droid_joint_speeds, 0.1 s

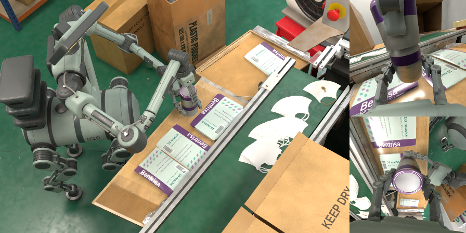R joints 97 51 -77 105 -83 101 -151, 531 -206 857, 9 5 -99, -45 89 0, 68. L joints 33 15 -56 102 -118 18 -24, 534 -219 774, 36 -93 0, -93 -36 0, 63. Torso joints 210. Camera 488 -1357 2360, -1 57 -82, 99 -11 -9

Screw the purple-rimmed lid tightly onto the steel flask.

[-0.05, 0.01, -0.02, 0.02, -0.04, -0.04, 0.00, 0.50, 0.00, 0.00, 0.00, 0.00, 0.00, 0.00, 0.00, 0.54, 0.000]
